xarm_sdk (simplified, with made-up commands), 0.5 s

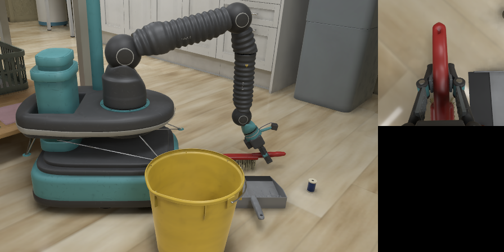R 642 97 51, 56 0 -83, 1 -100 0, 20. Camera 205 -1216 798, 7 91 -42, 100 -6 4
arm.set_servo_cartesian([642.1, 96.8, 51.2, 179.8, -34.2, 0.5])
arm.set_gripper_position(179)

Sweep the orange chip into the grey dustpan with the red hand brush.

arm.set_servo_cartesian([642.8, 27.9, 50.3, 179.7, -33.5, 0.1])
arm.set_gripper_position(0)
